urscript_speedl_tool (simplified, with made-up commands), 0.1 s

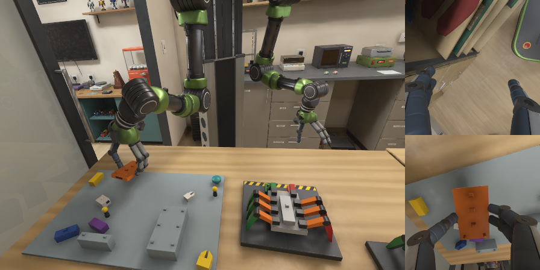R -258 372 495, -8 99 -13, 95 3 -32, 51, tips 0 -34 144, 12 35 146, -12 34 146. L 473 514 803, 19 91 -37, -40 42 81, 126, tips 0 75 145, 12 -74 147, -12 -74 147. Base. Camera 1312, -4 48 87, 100 8 0

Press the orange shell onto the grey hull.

right: speedl(in_tool([-0.007, 0.117, -0.061, -0.21, -0.95, 0.75]), a=5)
right: rq_move(181)
right: set_thumb([0.000, 0.000, 0.000])
right: set_index([0.000, 0.000, 0.000])
right: set_middle([0.000, 0.000, 0.000])
left: speedl(in_tool([-0.005, 0.002, 0.000, 0.00, 0.00, 0.00]), a=5)
left: rq_move(0)
left: set_thumb([0.000, 0.000, 0.000])
left: set_index([0.000, 0.000, 0.000])
left: set_middle([0.000, 0.000, 0.000])
set_base([0.000, 0.000, 0.00])
